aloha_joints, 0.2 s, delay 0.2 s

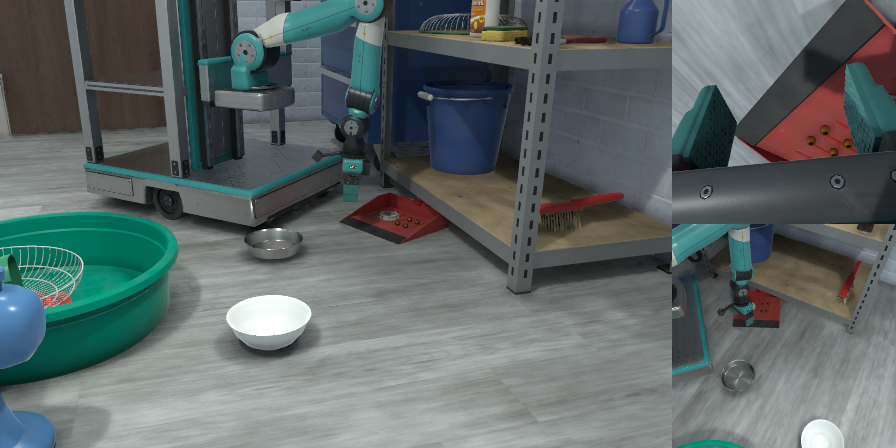R joints -9 63 130 2 -10 -19, 508 -63 111, -6 -4 -100, -47 88 0, 78. Torso joints 85. Camera 1276 -1507 607, -46 82 -34, 87 49 0
[-0.157, 1.108, 2.270, 0.026, -0.172, -0.332, 0.83, 0.085]

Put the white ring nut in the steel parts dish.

[-0.428, 1.184, 2.073, 0.004, -0.105, -0.227, 0.83, 0.085]
